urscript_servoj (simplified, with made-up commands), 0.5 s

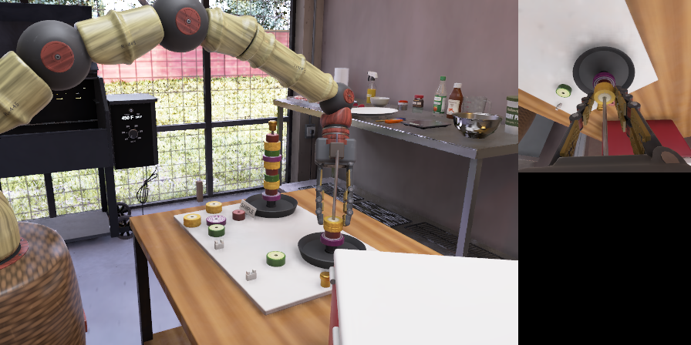R joints 2 50 14 55 -22 77 132, 734 -127 108, -25 -35 -90, 81 -59 0, 43. Torso joints 304. Camera 117 -834 487, 49 82 -29, 86 -51 1
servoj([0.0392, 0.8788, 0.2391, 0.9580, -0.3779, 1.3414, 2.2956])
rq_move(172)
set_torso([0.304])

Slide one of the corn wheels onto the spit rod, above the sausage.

servoj([0.0407, 0.8688, 0.2129, 1.0093, -0.3722, 1.3258, 2.2959])
rq_move(152)
